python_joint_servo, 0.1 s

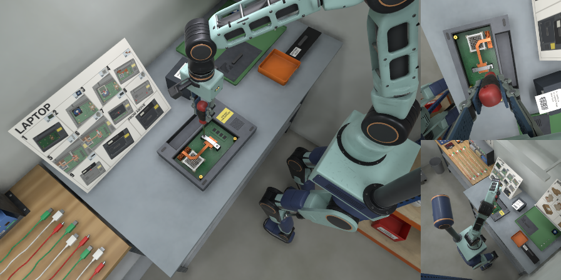R joints 0 27 38 96 -18 64 -48, 464 233 185, 0 -1 -100, 100 0 0, 31. Torso joints 355. Base. Camera 179 574 884, 27 -36 -89, -79 -61 0
arm.servo_j([0.001, 0.463, 0.655, 1.668, -0.311, 1.121, -0.835])
arm.gripper.move(0.031)
torso.move(0.355)
base.move(0.000, 0.000, 0.000)

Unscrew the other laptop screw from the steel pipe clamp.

arm.servo_j([0.070, 0.495, 0.757, 1.669, -0.374, 1.130, -1.291])
arm.gripper.move(0.001)
